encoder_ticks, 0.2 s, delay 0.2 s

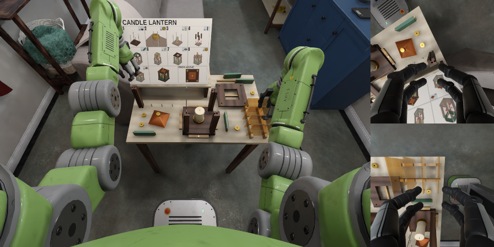R joints 20 -10 88 35 119 149 -82, 494 -347 1000, 0 0 -100, -100 -1 0, 40, tips 19 -28 147, 18 28 147, -18 28 147, -18 -28 147. L joints 5 43 47 16 129 136 4, 664 253 1045, 0 0 -100, 50 87 0, 23, tips 18 19 147, 18 -19 147, -18 -20 146, -18 19 147. Torso joints 746. Base. Camera 101 0 1576, 50 0 -87, 0 -100 0
2274,1935,3046,2450,3401,3743,1121,40,19,-28,147,18,28,147,-18,28,147,-18,-28,147,2109,2534,2588,2236,3514,3593,2091,23,18,19,147,18,-19,147,-18,-20,146,-18,19,147,746,0,0,2048

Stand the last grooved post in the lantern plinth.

2274,1938,3049,2452,3388,3760,1106,40,19,-28,147,18,28,147,-18,28,147,-18,-28,147,2109,2539,2589,2235,3508,3602,2085,23,18,20,146,18,-20,146,-18,-19,146,-18,19,146,726,0,0,2048
